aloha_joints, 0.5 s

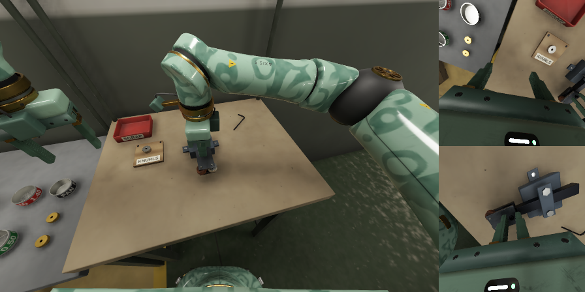R joints 104 5 -83 95 -129 120 135, 437 47 81, 1 0 -100, 100 8 0, 17. L joints 118 75 -84 127 -121 130 -145, 387 325 139, 0 0 -100, 46 -89 0, 79. Torso joints 241. Base. Camera 186 1 390, 65 0 -76, 0 -100 0
[2.055, 1.301, -1.472, 2.213, -2.115, 2.277, -2.539, 0.72, 1.818, 0.084, -1.446, 1.657, -2.246, 2.095, 2.353, 0.15, 0.241, 0.000, 0.000, 0.000]

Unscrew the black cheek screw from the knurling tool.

[2.060, 1.300, -1.471, 2.213, -2.115, 2.282, -2.542, 0.72, 1.779, 0.079, -1.398, 1.660, -2.325, 2.172, 2.635, 0.00, 0.239, 0.000, 0.000, 0.000]
